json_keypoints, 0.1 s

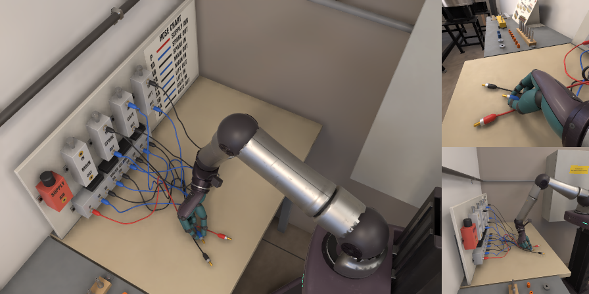R 473 -54 14, -43 43 -79, 71 70 -1, 1, tips 16 34 125, 16 57 126, 7 44 68, -9 40 60, -21 39 54. Base. Camera 245 507 1280, 16 -57 -80, -96 -27 0
{"arm": {"points": [524.6, -106.3, 108.9, 465.1, -61.8, 14.1, 480.2, -46.9, 14.0], "thumb": [16.4, 33.9, 124.8], "index": [15.9, 56.9, 125.7], "middle": [6.6, 43.6, 68.4], "ring": [-9.4, 39.8, 60.5], "little": [-20.7, 39.1, 54.3]}, "base": [0.0, 0.0, 0.000]}

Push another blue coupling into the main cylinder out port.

{"arm": {"points": [522.8, -104.6, 108.3, 463.7, -59.7, 13.5, 478.0, -45.6, 13.4], "thumb": [16.4, 49.0, 119.8], "index": [17.8, 44.2, 121.4], "middle": [6.6, 43.5, 65.9], "ring": [-9.5, 40.0, 58.6], "little": [-20.7, 39.8, 52.7]}}
